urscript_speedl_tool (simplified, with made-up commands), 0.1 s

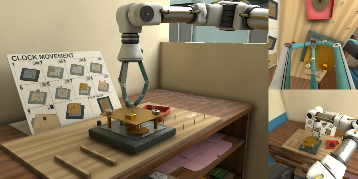R -13 218 856, 0 100 0, 60 0 -80, 20, tips 0 -15 199, 15 8 199, -14 9 199. Base. Camera 320, 0 20 98, 100 0 0

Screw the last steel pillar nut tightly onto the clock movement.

speedl(in_tool([0.000, 0.000, 0.000, -0.01, -0.01, 2.09]), a=5)
rq_move(248)
set_thumb([0.000, 0.000, 0.000])
set_index([-0.024, -0.004, -0.006])
set_middle([0.011, -0.005, -0.004])
set_base([0.000, 0.000, 0.00])
